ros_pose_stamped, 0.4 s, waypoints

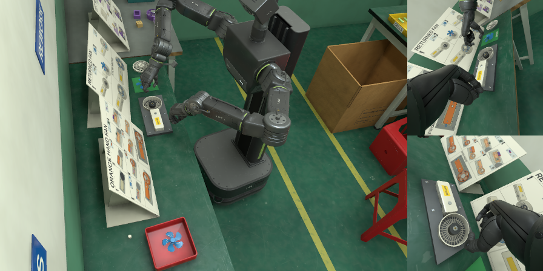R 499 -120 96, 0 0 -100, 89 46 0, 17, tips 14 19 91, 14 60 91, 5 37 62, -8 34 56, -18 33 50. L 463 120 123, 0 0 -100, -50 87 0, 0, tips 12 -41 100, 21 -39 103, 3 -42 106, -10 -42 102, -24 -44 92. Base. Camera 872 952 1169, -35 -53 -77, -89 44 9
right_pose: {position: {x: 0.4993, y: -0.1203, z: 0.0962}, orientation: {x: 0.521, y: 0.854, z: -0.001, w: 0.000}}
right_gripper: {position: 0.0174}
right_thumb: {thumb_x: 0.0139, thumb_y: 0.0186, thumb_z: 0.0908}
right_index: {index_x: 0.0138, index_y: 0.0605, index_z: 0.0913}
right_middle: {middle_x: 0.0052, middle_y: 0.0366, middle_z: 0.0624}
right_ring: {ring_x: -0.0084, ring_y: 0.0336, ring_z: 0.0558}
right_little: {little_x: -0.0180, little_y: 0.0331, little_z: 0.0503}
left_pose: {position: {x: 0.4631, y: 0.1205, z: 0.1234}, orientation: {x: 0.258, y: -0.966, z: 0.000, w: 0.001}}
left_gripper: {position: 0.0000}
left_thumb: {thumb_x: 0.0116, thumb_y: -0.0405, thumb_z: 0.1002}
left_index: {index_x: 0.0208, index_y: -0.0391, index_z: 0.1031}
left_middle: {middle_x: 0.0030, middle_y: -0.0421, middle_z: 0.1055}
left_ring: {ring_x: -0.0104, ring_y: -0.0423, ring_z: 0.1023}
left_little: {little_x: -0.0235, little_y: -0.0440, little_z: 0.0920}
base: {forward: 0.0000, left: 0.0000, turn_left: 0.000}

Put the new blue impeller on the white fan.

right_pose: {position: {x: 0.4874, y: -0.2630, z: 0.0600}, orientation: {x: 0.376, y: 0.926, z: 0.001, w: -0.002}}
right_gripper: {position: 0.0175}
right_thumb: {thumb_x: 0.0134, thumb_y: 0.0183, thumb_z: 0.0906}
right_index: {index_x: 0.0138, index_y: 0.0598, index_z: 0.0915}
right_middle: {middle_x: 0.0049, middle_y: 0.0366, middle_z: 0.0626}
right_ring: {ring_x: -0.0084, ring_y: 0.0330, ring_z: 0.0557}
right_little: {little_x: -0.0178, little_y: 0.0330, little_z: 0.0505}
left_pose: {position: {x: 0.4629, y: 0.1197, z: 0.1236}, orientation: {x: 0.258, y: -0.966, z: -0.001, w: 0.001}}
left_thumb: {thumb_x: 0.0072, thumb_y: -0.0345, thumb_z: 0.1021}
left_index: {index_x: 0.0214, index_y: -0.0396, index_z: 0.1035}
left_middle: {middle_x: 0.0031, middle_y: -0.0413, middle_z: 0.1047}
left_ring: {ring_x: -0.0104, ring_y: -0.0432, ring_z: 0.1023}
left_little: {little_x: -0.0234, little_y: -0.0439, little_z: 0.0920}
base: {forward: -0.0001, left: -0.0002, turn_left: 0.000}
